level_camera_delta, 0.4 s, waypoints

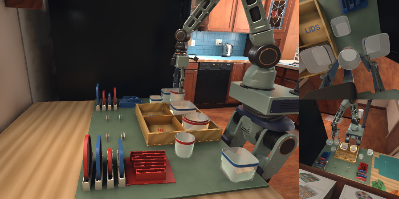R 171 280 1058, -1 100 0, -19 0 98, 81. Base. Camera 408, 1 32 95, 100 -4 0

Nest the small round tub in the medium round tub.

R513444413500500500496
